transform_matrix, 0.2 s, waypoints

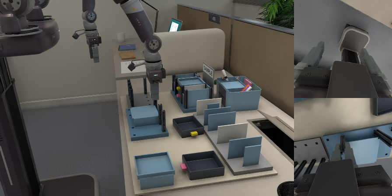R 522 -198 103, 0 1 -100, -4 -100 -1, 13. L 290 269 176, -1 0 -100, 17 -99 0, 94. Base. Camera 313 -1225 534, 16 91 -39, 98 -19 -5
right matrix: 0.999 -0.038 0.002 0.522 -0.038 -0.999 0.009 -0.198 0.002 -0.009 -1.000 0.103; gripper: 0.013
left matrix: 0.985 0.171 -0.005 0.290 0.171 -0.985 -0.002 0.269 -0.006 0.001 -1.000 0.176; gripper: 0.094
base: 0.000 0.000 0.000

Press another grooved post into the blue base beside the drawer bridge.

right matrix: 0.999 -0.039 -0.004 0.523 -0.039 -0.999 0.004 -0.199 -0.004 -0.004 -1.000 0.102; gripper: 0.000
left matrix: 0.985 0.171 -0.005 0.290 0.171 -0.985 -0.002 0.269 -0.005 0.001 -1.000 0.176
